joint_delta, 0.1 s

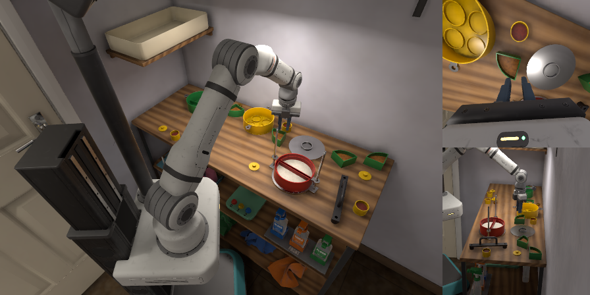R joints -50 41 87 0 53 -26, 451 459 100, -1 -2 -100, 97 -24 0, 22. Torso joints 433. Base. Camera 236 -379 810, -5 72 -70, 100 0 -7

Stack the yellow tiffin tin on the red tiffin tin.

R459538436505520664500 B500500500
